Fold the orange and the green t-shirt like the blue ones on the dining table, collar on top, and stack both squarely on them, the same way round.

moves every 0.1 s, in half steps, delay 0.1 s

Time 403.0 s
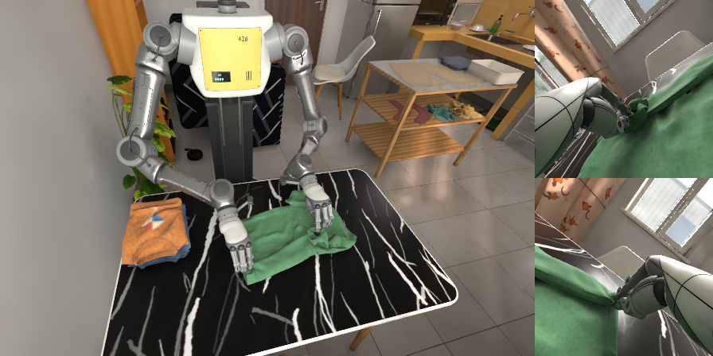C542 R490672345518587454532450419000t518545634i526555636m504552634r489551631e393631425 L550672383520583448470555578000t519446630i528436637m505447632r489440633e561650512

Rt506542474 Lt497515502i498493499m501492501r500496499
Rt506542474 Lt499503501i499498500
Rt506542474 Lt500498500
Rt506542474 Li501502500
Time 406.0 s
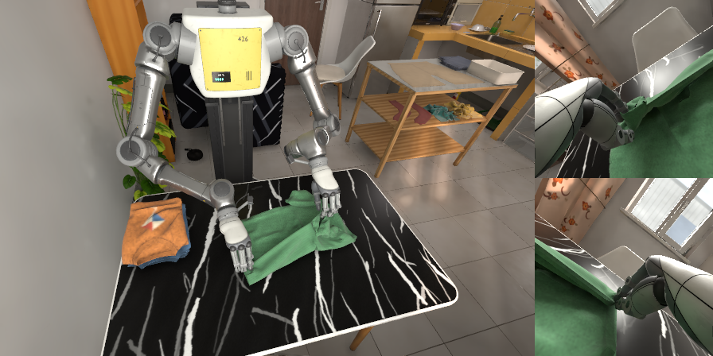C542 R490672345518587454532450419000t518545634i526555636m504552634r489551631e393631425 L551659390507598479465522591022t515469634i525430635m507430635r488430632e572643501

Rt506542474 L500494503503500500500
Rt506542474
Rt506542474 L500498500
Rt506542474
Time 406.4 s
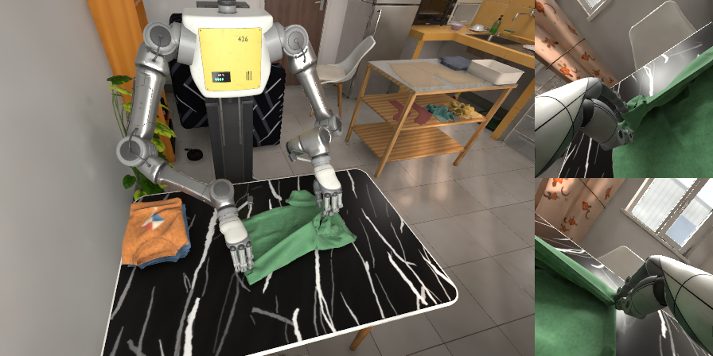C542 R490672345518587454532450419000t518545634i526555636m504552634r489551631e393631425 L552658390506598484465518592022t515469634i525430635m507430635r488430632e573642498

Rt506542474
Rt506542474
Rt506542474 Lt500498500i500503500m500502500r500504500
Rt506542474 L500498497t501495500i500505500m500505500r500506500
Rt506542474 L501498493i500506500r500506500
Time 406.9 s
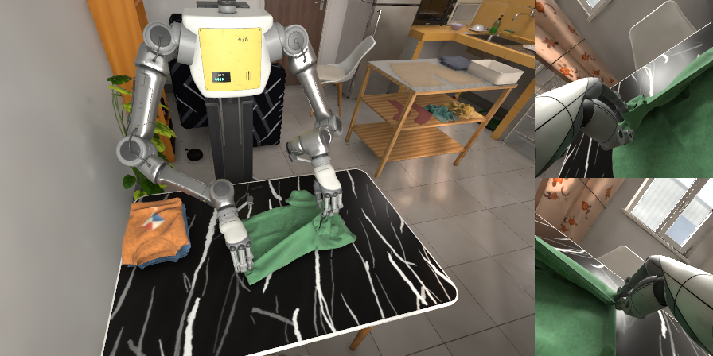C542 R490672345518587454532450419000t518545634i526555636m504552634r489551631e393631425 L552658390506598483465518592021t515468634i525430636m507431635r488431632e573642498

Rt506542474 L500498490t501495500i500506500m500505500r500506499
Rt506542474 L500498490t501496500i500506500m500505500r500506499
Rt506542474 L501498493t501496500i500507499m500505500r500506500
Rt506542474 L501498493t501496500i500507499m500505500r500504500e505494488
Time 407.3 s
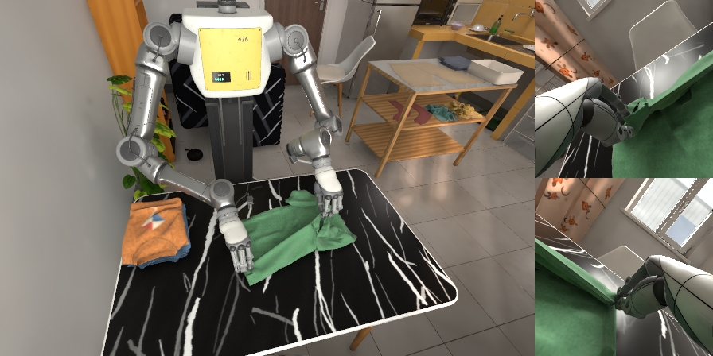C542 R490672345518587454532450419000t518545634i526555636m504552634r489551631e393631425 L552658388506598484465518592010t516463634i525436636m507437635r489439631e572642496

Rt506542474 L501498493t501496500i499506499m500505500r500505500
Rt506542474 L501498493t501496500i499505500m500505500r500505500
Rt506542474 Lt501495500i499505499m500505500r500505500
Rt506542474 Lt501494500i500506499m500505500
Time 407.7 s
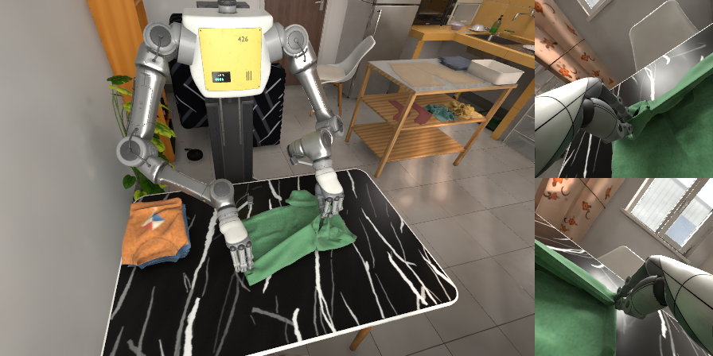C542 R490672345518587454532450419000t518545634i526555636m504552634r489551631e393631425 L553658386506598484465518592000t517458635i525443636m507444635r488446631e573641495

Rt506542474 L499498502t501493500
Rt506542474 Lt501492499i499504499
Rt506542474 Lt503475490i495514494m499507496
Rt506542474 Lt505460479i493524489m498511494
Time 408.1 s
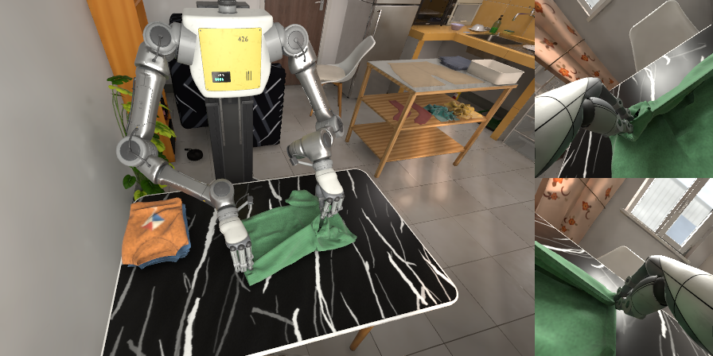C542 R490672345518587454532450419000t518545634i526555636m504552634r489551631e393631425 L553658385506598483465518592000t517457636i527443637m507448636r489449631e573641494

Rt506542474 Lt507452470i492530484m498513492
Rt506542474 Lt507453471
Rt506542474 Lt507454472
Rt506542474 Lt507455472
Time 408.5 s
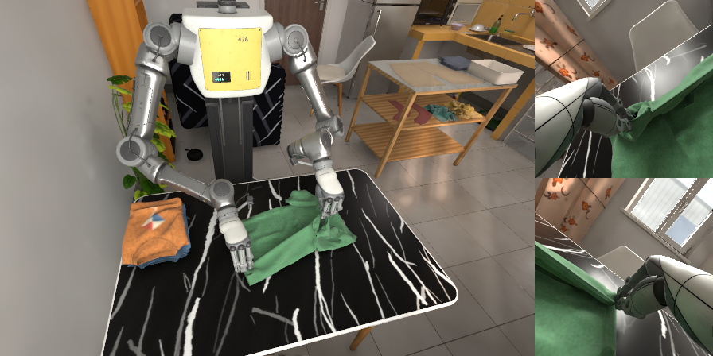C542 R490672345518587454532450419000t518545634i526555636m504552634r489551631e393631425 L553658385506598483465518592000t518453635i527443637m507451634r489449631e573641494

Rt506542474 Lt506455472
Rt506542474 L500496497t506455472
R500496500t506542474 L502490481t506455472
R500494497503500500500t506542474 L505484468t506455472
R501494496t506542474 L508482462t506455472
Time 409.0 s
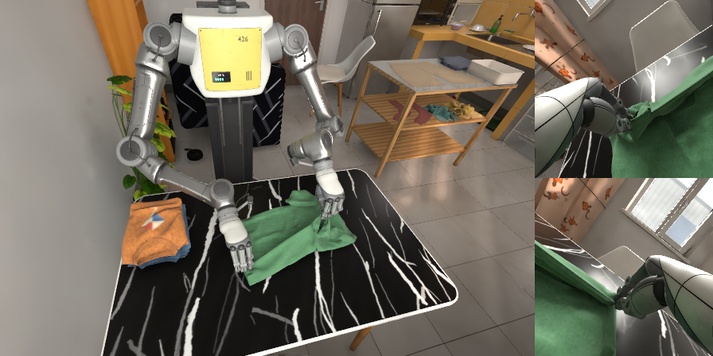C542 R490672345518587454532450419000t518545634i526555636m504552634r489551631e393631425 L553657384506598483465518592000t518453635i527443637m507452634r489449631e573641493

R503492497502500501500t506542474 L508480462t506455472
R501492498502500501500t506542474 L506480464500498500500t506455472
R501492498502500501500t506542474 L506482464t506455472
R501492496504500501500t506542474 L508486462502500501500t506455472
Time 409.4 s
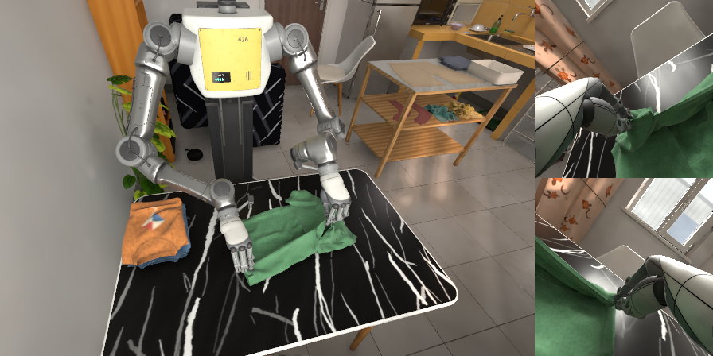C542 R491671344518588455532452418000t518545634i526555636m504552634r489551631e393629424 L554654376506598484464517592000t518453635i527443637m507452634r489449631e572638485

R502490494504500501500t506542474 L509490461t506455472
R502492491504500501500t506542474 L509492461504500501500t506455472
R504492493503500503500t506542474 L509492461504500501500t506455472e500476456
R504490493503500503500t506542474e510484482 L507492459503500503500t506455472e499474458
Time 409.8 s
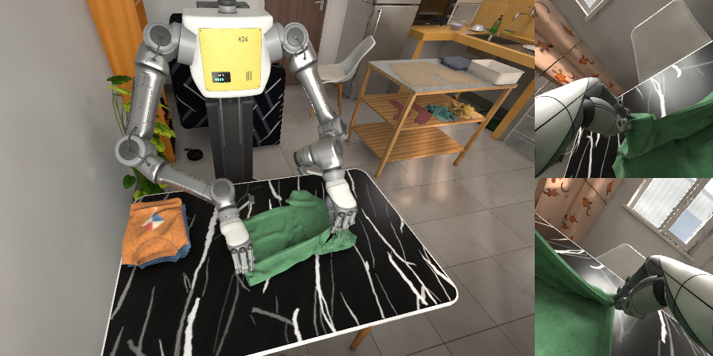C542 R491670342517589458533455417000t518545634i526555636m504552634r489551631e394628422 L556652366505599487464515592000t518453635i527443637m507452634r489449631e571634476

R504490493506500502500t506542474 L507494459503500503500t506455472
R502490491506500502500t506542474 L508496462504500501500t506455472
R502490491504500501500t506542474 L508500462504500501500t506455472
R502492494504500501500t506542474 L508506462506500502500t506455472
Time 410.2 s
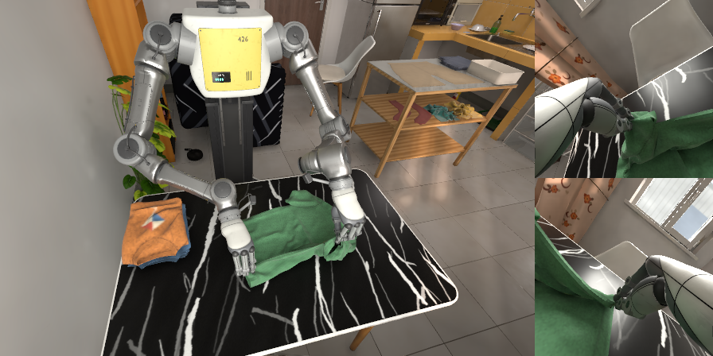C542 R492669340515591462533459415000t518546634i526555636m504552634r489551631e396624418 L558651357504599490464510593000t518453635i527443637m507452634r489449631e571629468

R502494494506500502500t506542474 L508510462506500502500t506455472
R502492494506500502500t506542474 L508512462506500502500t506455472
R502492494505500504500t506542474 L508512462507500504500t506455472
R501494496503500503500t506542474 L508512462507500504500t506455472
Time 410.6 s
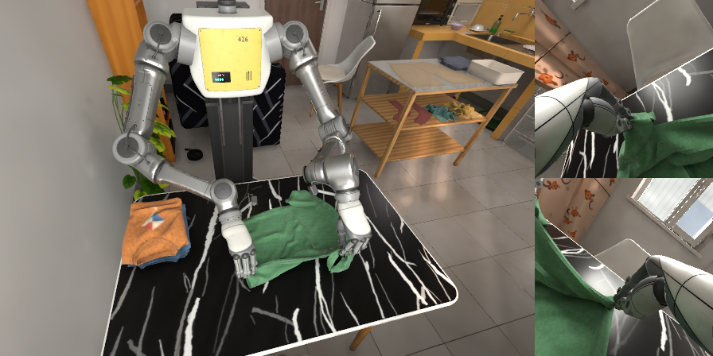C542 R493668339514593465534463414000t518546634i526555636m504552634r489551631e397622416 L560654349502600496464505593000t518453635i527443637m507452634r489449631e568624459

R501494496504500501500t506542474 L505510468504500501500t506456472
Rt506542474 L501504483t506456473
Rt506542474 L500500497500500500500t506456473
Rt506542474 Lt506456473
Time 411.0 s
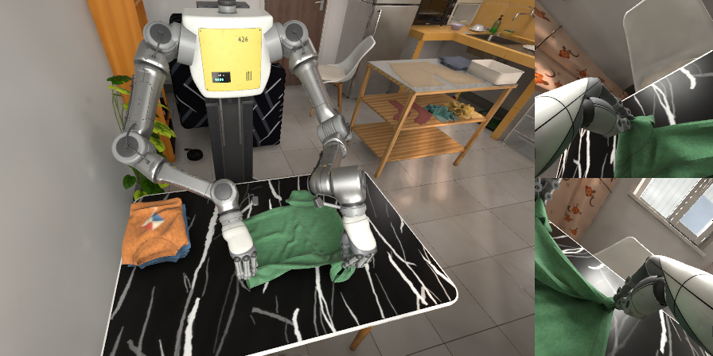C542 R493667337513594468534466413000t518546634i526555636m504552634r489551631e398620415 L561657342500600500464500593000t518453635i527443637m507452634r489449631e565620453

Rt506542474 Lt506456473
Rt506542474 Lt506456473
Rt506542474 Lt506456473
Rt506542474 Lt506456473
R503498497502500501500t506542474 L503502497t506456472
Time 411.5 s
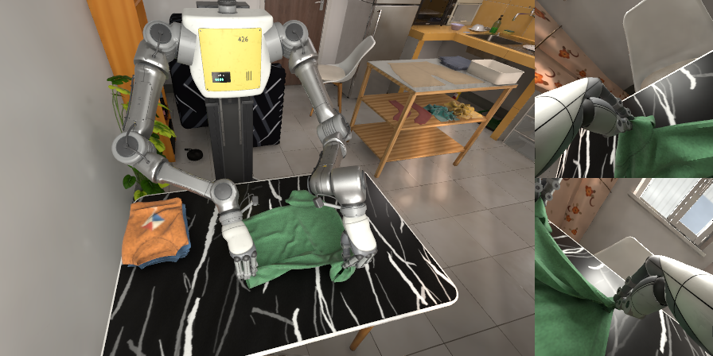C542 R493667338513594468534466413000t518546634i526555636m504552634r489551631e398620415 L561657342500600500464500593000t518452635i527442637m507452634r489449631e565620453

R505498488506500502500t506542474 L506508487502498501500t506456472
R507496482509500505500t506542474 L506512479t506456472
R508496481509500505500t506542474 L506514477503500500500t506456473
R507496482510500503500t506542474 L506514477t506456473
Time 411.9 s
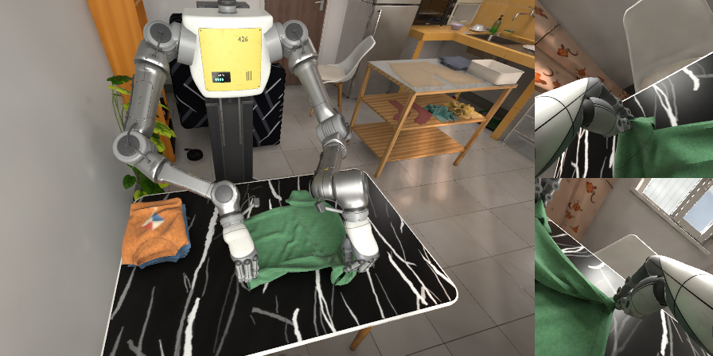C542 R494667336512595471535469412000t518546634i526555636m504552634r489551631e400618413 L562658340499600501463499593000t518452635i527442637m507452634r489449631e563618450

R507496482510500503500t506542474 L506512479502502501500t506456472
R507496482509500505500t506542474 L508512481502504501500t506456472
R507498482511500506500t506542474 L507516482500506500500t506456472
R505502484512500505500t506541474 L507516482500506500500t506456472
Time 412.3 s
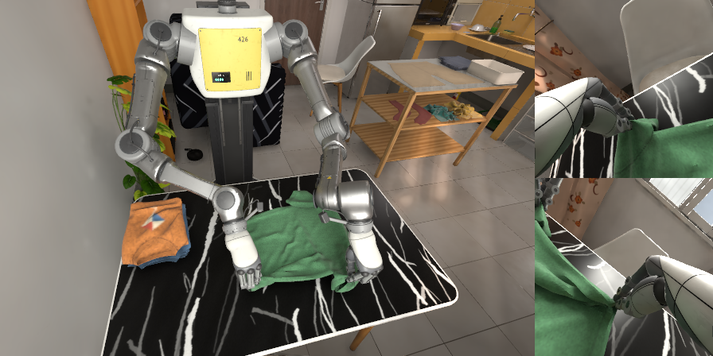C542 R496667331508597479536477409000t518546634i526555636m504552634r489551631e405614409 L564662334499600504465496594000t518452634i527442637m507452633r489449631e560614445

R507500482510500503500t506541474 L507518482502506501500t506456472
R503498487507500504500t506541474 L503510487500506500500t506456472
Rt506541475 L501502496t506456472
Rt506541475i491472485 Lt506456472
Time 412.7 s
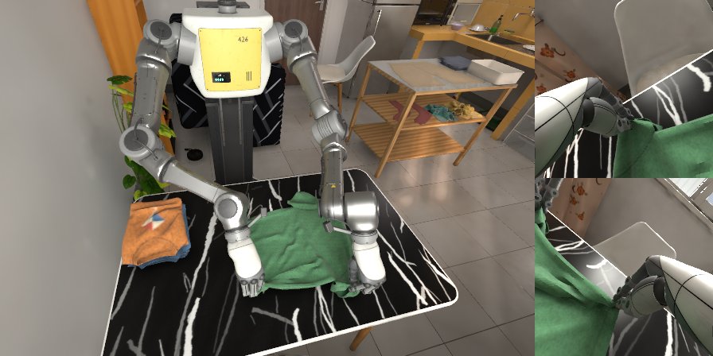C542 R497668328506599486536485408000t518546634i526555636m504552634r489551631e410610406 L565666330498600505469495595000t518452634i527442637m507452633r489449631e556609440

Rt506541475 Lt506456472
Rt506541474 Lt506456472
Rt506541475 Lt506456472
Rt506541475 Lt506456472
R500498503500502500500t506541475e505494497 L498494506t506456472
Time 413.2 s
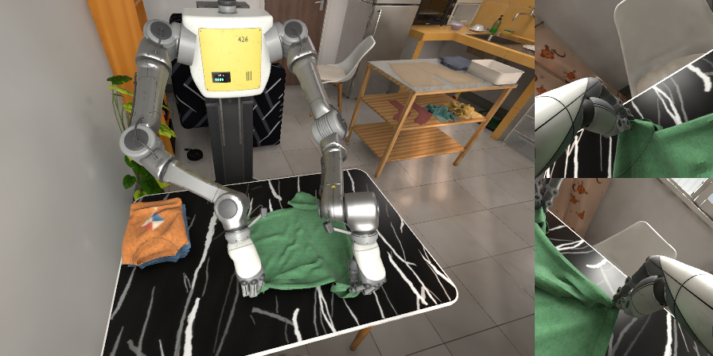C542 R497668327505599487536486408000t518546634i527555636m504552634r489551631e411610406 L566666329499600504470495595000t518452634i527442637m507452633r489449631e556609440

R498496506498504499500t506541475 L494482513496500499500t506456472
R495492509496506499500t506541475 L492472522491498498500t506456472
R495492512494508498500t506541475 L493466528488498495500t506456472
R495492512494506498500t506541475 L492466529488498495500t506456472e526522532
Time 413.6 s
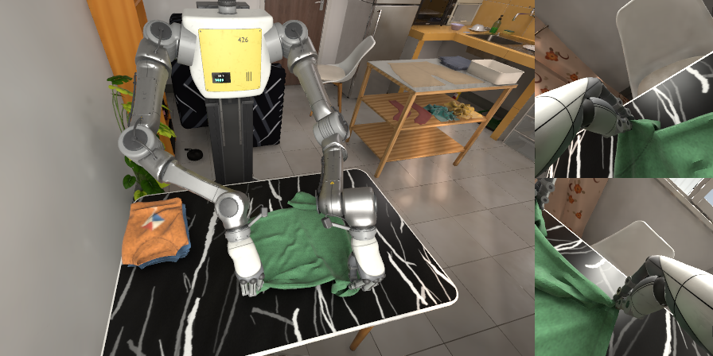C542 R496667328505599485534485407000t518546634i527555636m504552634r489551631e410610406 L565663331499600501469499595000t518452634i527442637m507453633r489449631e559613444

R495494512494504498500t506541475 L492470529490498497500t506456472
R495494512494502498500t506541475 L489474530490500497500t506456472
R494496511496500499500t506541475 L489476532490500497500t506456472
R494494511494500498500t506541475 L488476534490500497500t506456472
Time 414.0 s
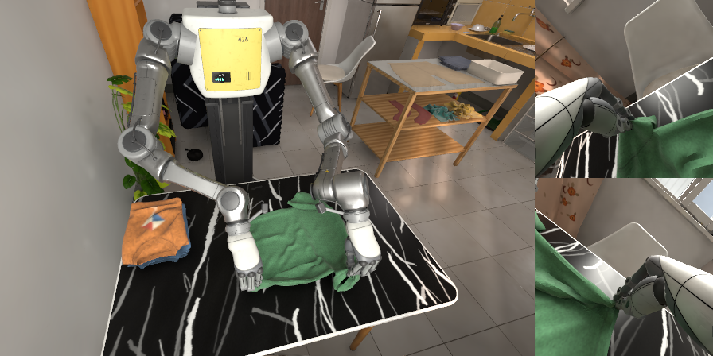C542 R496666330506598481530480407000t518546634i527555636m504552634r489551631e408612408 L563657337503600492468508594000t518452634i527442637m507453633r489449631e565619453

R494494513494500498500t506541475 L488478534488502495500t506456472
R494494513494500498500t506541475 L489480535488500495500t506456472
R495496512494500498500t506541475 L490486538490500497500t506456473
R495500512494500498500t506541475 L487492538490500497500t506456473
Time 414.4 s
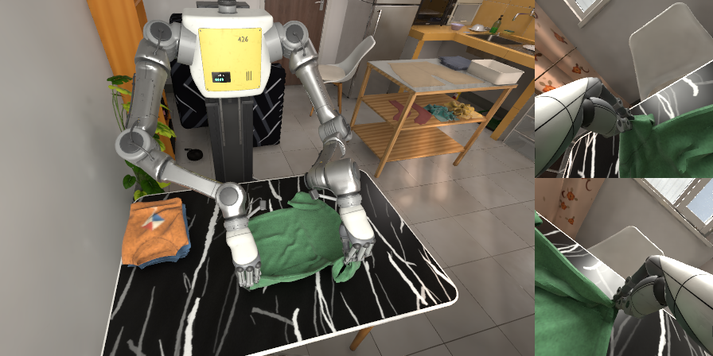C542 R495665332507597477530476408000t518546634i527555636m504552634r489551631e405614409 L561653343506599484469517594000t518452634i527442637m507453633r489449631e568625461

R496500515494500498500t506541475 L485496540490500497500t506456473
R494498513494500498500t506541475 L487496541488500495500t506456472
R494498513494500498500t506541475 L487496541488500495500t506456472
R494500513494500498500t506541475 L485500540490500497500t506456473
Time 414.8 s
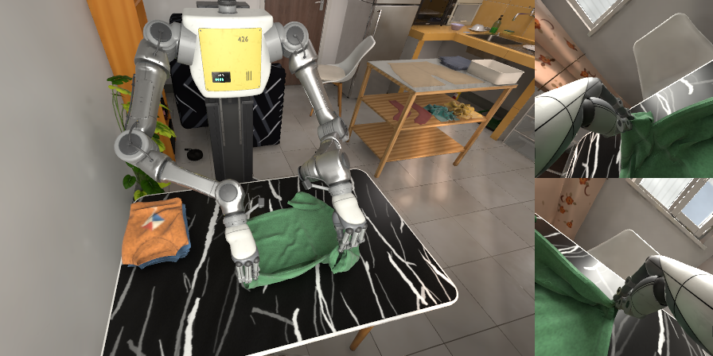C542 R494665334509596473529471409000t518546634i527555636m504552634r489551631e402617411 L559651352509596475469527591000t518452634i527442637m507453633r489449631e570632471

R494502513493500496500t506541475 L487506538490500497500t506456473
R495504516491500498500t506541475 L488512537490502497500t506456473e501522542
R495506516491500498500t506541475 L490514538490500497500t506456473e501522542
R495504516493500496500t506541475 L490512538488500495500t506456473
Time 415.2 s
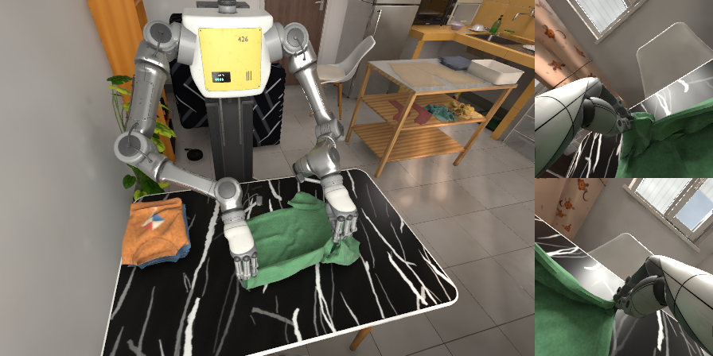C542 R493666337510594468529466411000t518546634i527555636m504552634r489551631e400620414 L556652360511594467471535589000t518452634i527442637m507453633r489449631e570637480

R495504516493498496500t506541475 L487512538488500495500t506456473
R496504515490498497500t506541475 L486514535490500497500t506456473
R496508515491500498500t506541475 L489520532490500497500t506456473
R495510516493500496500t506541475 L490526531490500497500t506456473
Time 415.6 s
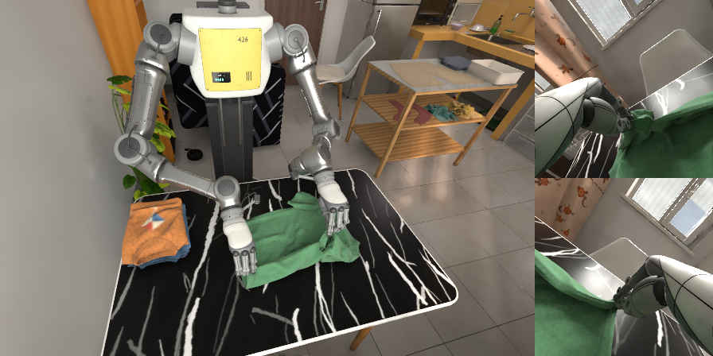C542 R492667340513591462529460413000t518547634i527555636m504552634r489551631e397623417 L554655367514590459471543586000t518452634i527442637m507453633r489449631e568643490

R493508515493500496500t506541475e493510512 L489530530491500498500t506456473
R493510515493500496500t506541475e494508511 L490530528491500498500t506456473
R494510513494500498500t506540475e497512510 L491530524491500498500t506456473
R495512512494500498500t506540475e497514513 L494532521490500497500t506456473
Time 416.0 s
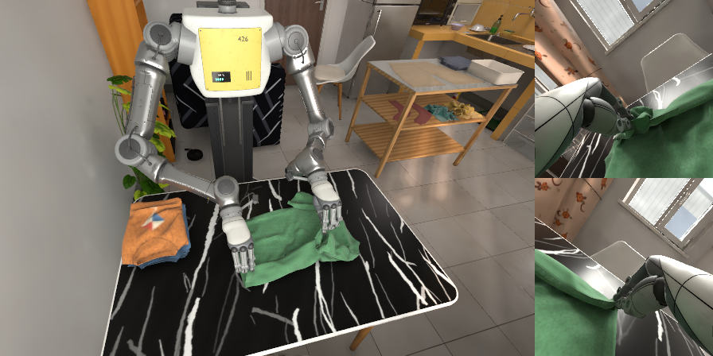C542 R491669342514589457528455415000t518547633i527555636m504552634r489551631e396626420 L552660373515587454472549583000t518452634i527442637m507453633r489449631e564647500

R495512512494500498500t506540475 L496534517490500497500t506456473
R495510509494500498500t506540475 L497532516493500496500t506456473i490531484
R496506505t506540475 L498518509t506457473
Rt506540475 Lt506457473
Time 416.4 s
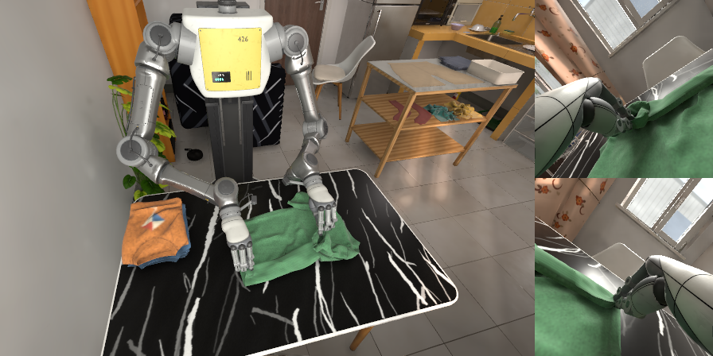C542 R491671345516587454527451417000t518547633i527555636m504552634r489551631e395629423 L551667376518584448473555579000t518452634i527442637m507453633r489449631e560650507

R499498502t506540475 Lt506457473
Rt506540475 L499498502t506457473
Rt506540475 Lt506457473
Rt506540475 Lt506457473
Rt506540475 Lt506457473
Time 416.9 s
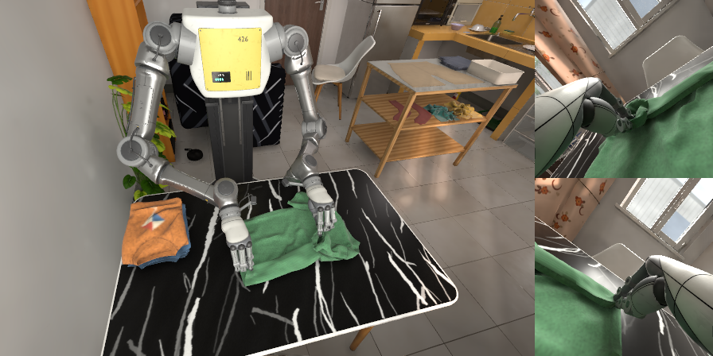C542 R490672345516587453527450418000t518547633i527555636m504552634r489551631e395629423 L551669377518583447474556579000t518452634i528442637m507453633r489449631e559651508

Rt506540475 Lt506457473
Rt506540475 Lt506457473
Rt506540475 Lt506457473
Rt506540475 Lt506457473
Rt506540475 Lt506457473
Rt506540475 Lt506457473
Rt506540475 Lt506457473
Rt506540475 Lt506457473
Rt506540475 Lt506457473
Rt506540475 Lt506457473
Rt506540475 Lt506457473
Rt506540475 Lt506457473
Rt506540475 Lt506457473
Rt506540475 Lt506457473
Rt506540475 Lt506457473
Rt506540475 L497502503t506457473
Rt506540475 L497506503502502501500t506457473
Rt506540475 L496508505t506457473
Rt506540475 L496510505503500503500t506457473
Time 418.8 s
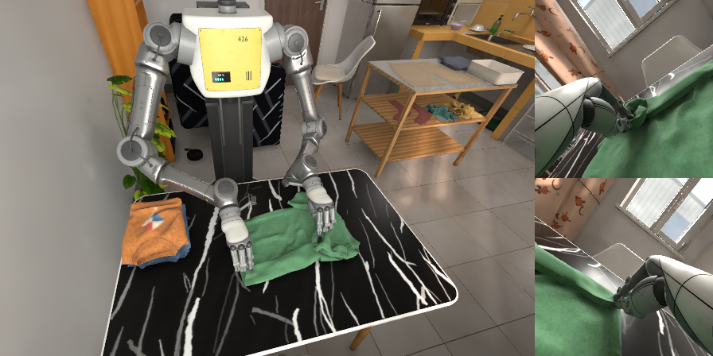C542 R490672345516587453527450418000t518547633i527555636m504552634r489551631e394629423 L551670377517583448474555579000t518452634i528442637m507453633r489449631e559651508

Rt506540475 L496510505t506457473
Rt506540475 L495508503502500501500t506457473
Rt506540475 L497506503t506457473
Rt506540475 Lt506457473
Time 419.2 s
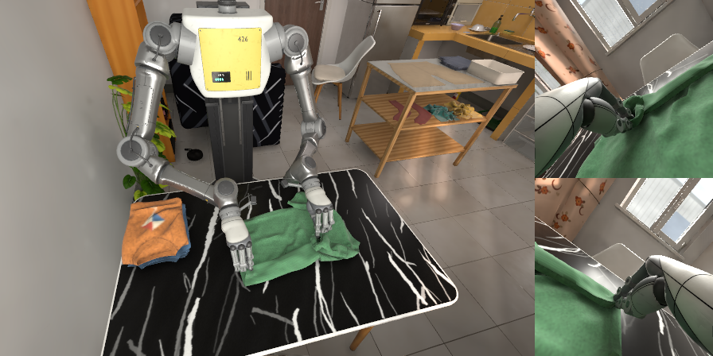C542 R490672345516587453527450418000t518547633i527555636m504552634r489551631e394629423 L550672378516584449473554580000t518452634i528442637m507453633r489449631e558651508

Rt506540475 Lt506457473
Rt506540475 L499498502t506457473
Rt506540475i491472485 Lt506457473
Rt504532482i493479489m502493495r500504500 Lt504466480i492524488m499504496r500497500
Rt500509494i497496497m502506499r500508500 Lt500490493i496507496m500492500r500491500
Rt498489500i499510499m501515500r500519502 Lt498512500i498493499m501486502r500487500
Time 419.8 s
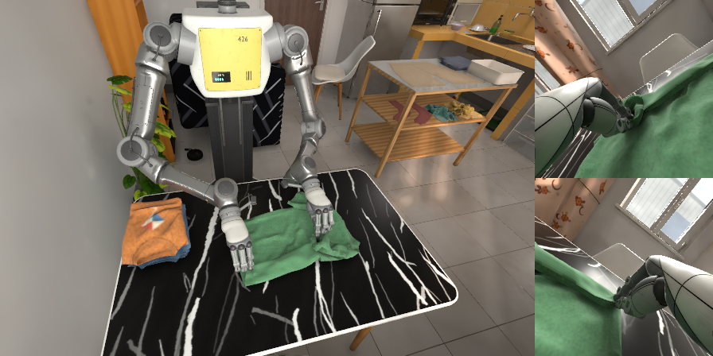C542 R490672345516587453527450418000t518548633i527556636m506554634r489553631e395629423 L550673378516585449473553580000t518451634i528441637m506452633r489447631e558651508

Rt497483502i499515500m500516501r500514500 Lt497517501i498487500m501481503r500491499
Rt497481503i498511499m500513502r500509499 Lt497519502i498490498m500485503r500490500
Rt498490501i499506499m500505501 Lt498509501i499496499m499492501
Rt500498500i500500499 Lt500502500
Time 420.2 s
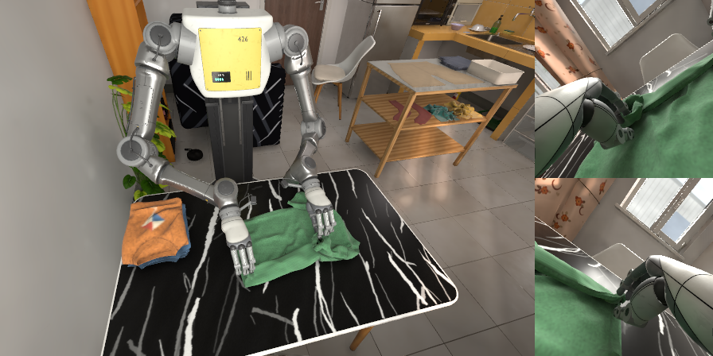C542 R490672345516587453527450418024t515531634i525571635m506571635r488569631e394629423 L550673378516585449473553580020t515468634i525430635m507433635r488433631e558651508

Ri500499500m500499500 Lt500499500m500499500
Rt500502500i500499501 Li500501500
Lt500499500
Ri500499500
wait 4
R496494507497500500500 L499488502e514494493
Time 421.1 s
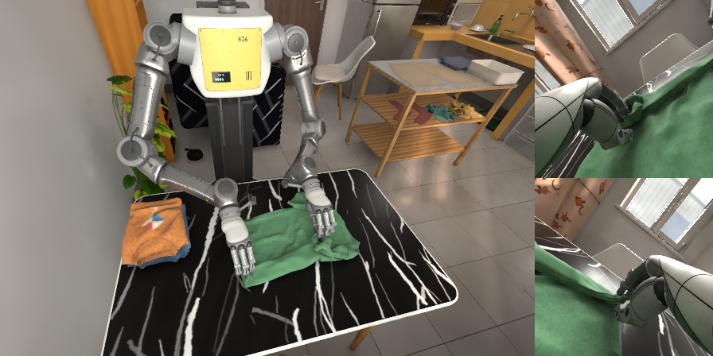C542 R490672345516587453527450418022t515532634i525569635m506570635r488570631e394629423 L550673378516585449473553580020t516468634i525431635m506432635r488431631e558651508

R494488513496500499500 L499478502503500500500e516492490
R493488515496500499500 L499474502e512494489
R495486516496500499500 L499472502
R495484516500500500500 L500474503503500500500
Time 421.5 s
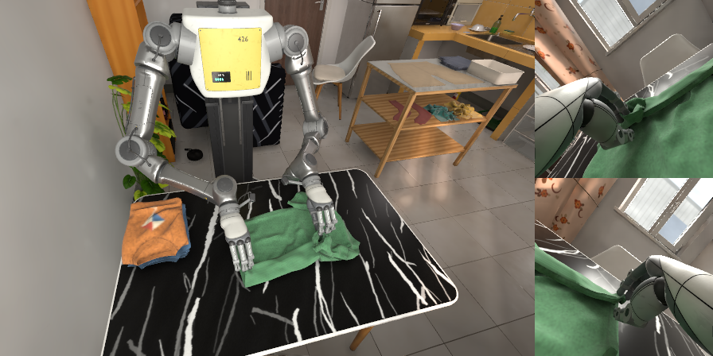C542 R489670347516585451527448419022t515532634i525569635m506570635r488570631e393630424 L550669378516585450473553581020t516468634i525431635m506432635r488431631e560650507

R492482516504500501500 L499474504504500501500
R492482516506500502500 L499476504506500502500
R493482515506500502500 L499476504506500502500
R495480516506500502500 L497474503506500502500
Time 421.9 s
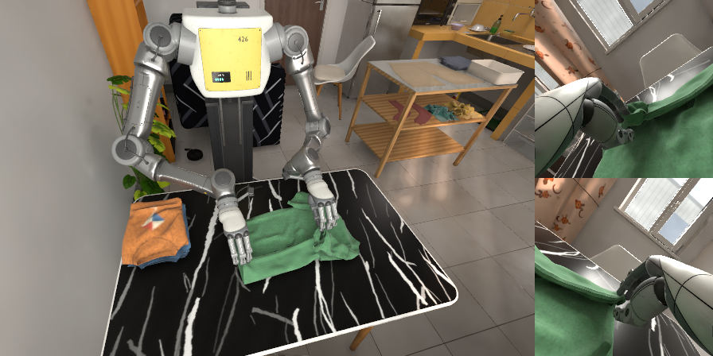C542 R488667351516587453527450418022t515532634i525569635m506570635r488570631e390629424 L550664379515587453473549583020t516468634i525431635m506432635r488431631e563649505

R493480515 L497476503504500501500
R495488509502500501500 L499484504503500500500
R497496503502500501500
R500498503
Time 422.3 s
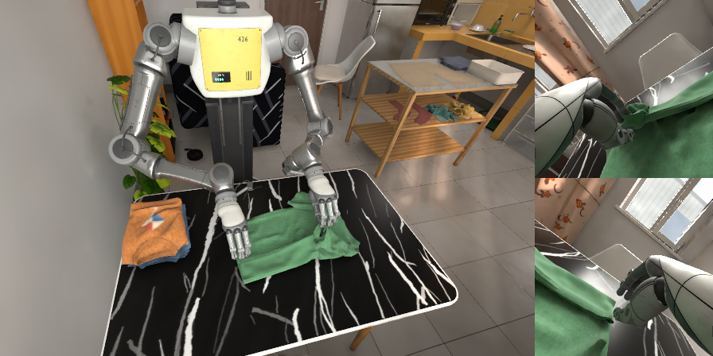C542 R487664353515588455528453416022t515532634i525569635m506570635r488570631e388628424 L549660379515588456472547584020t516468634i525431635m506432635r488431631e565648504

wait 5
R500498503
hold
hold
hold
L499508502498500499500
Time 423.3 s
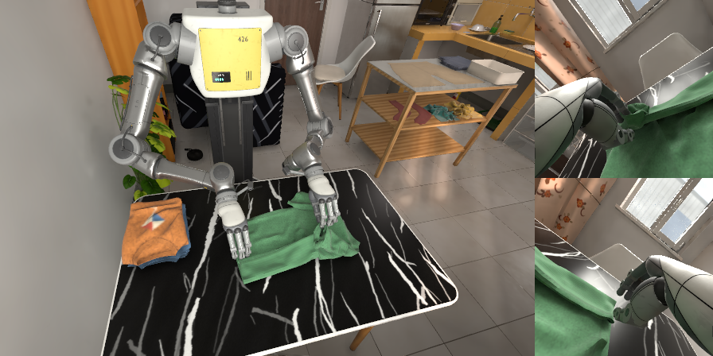C542 R487664353514588455528453416022t515532634i525569635m506570635r488570631e388628424 L549660379515588456472547584020t516468634i525431635m506432635r488431631e565648503

L499520504496500499500
L498524506496500499500
L498524506496500499500e493506512
L499524504494500498500e491506511
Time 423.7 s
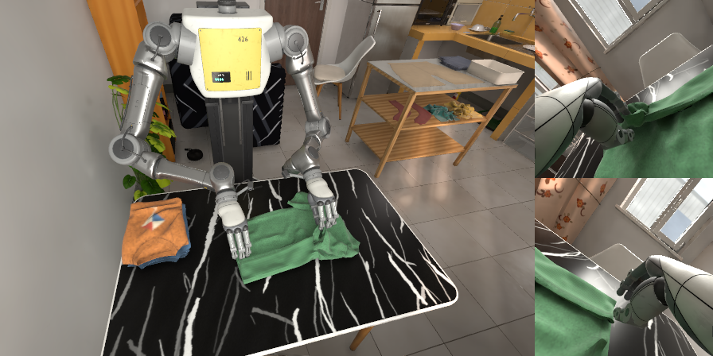C542 R487664353514588455528453416022t515532634i525569635m506570635r488570631e388628424 L549664380515587454473548583020t516468634i525431635m506432635r488431631e563649506

L501526506e487506513
L498524506496500499500e486506511
L498520506494500498500e487506510
L499512504
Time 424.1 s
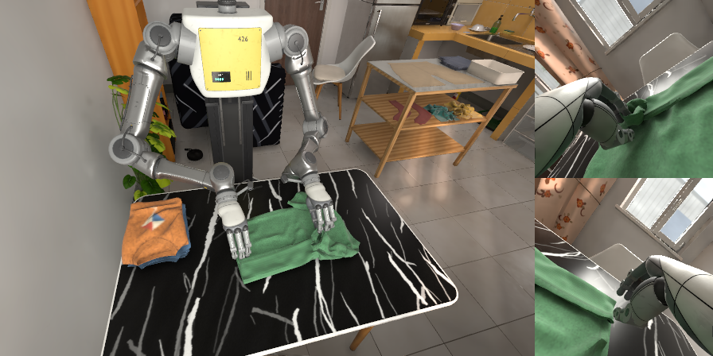C542 R487664353514588455528453416022t515532634i525569635m506570635r488570631e388628424 L549670380517585451473552581020t516468634i525431635m506432635r488431631e561650509

hold
hold
L499498502
Lm500492500r500491500
Lm500488500r500486501
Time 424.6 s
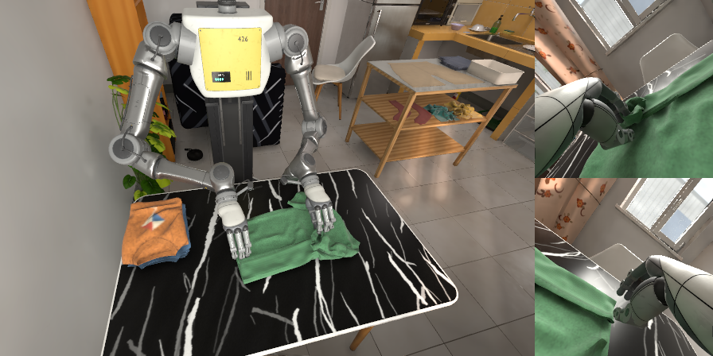C542 R487664353514588455528453416022t515532634i525569635m506570635r488570631e388628424 L549671381517585450474553581020t516468634i525431635m506431635r488430631e560651510

Lm500486502r501482502
Lm500485501r500482501
Lm500485500r500484499
Lm500486499r500488498
